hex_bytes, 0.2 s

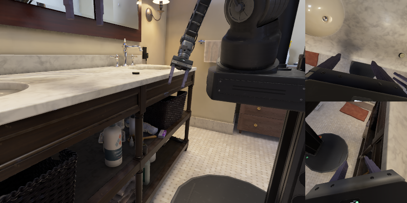R 129 152 904, -25 85 -46, -96 -27 2, 62. L -221 -106 620, 0 100 0, 47 0 88, 110. Camera 531, 1 27 96, 100 -2 0

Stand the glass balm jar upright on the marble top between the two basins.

77B720A1A7048F2A5C6FB800800800800800800000
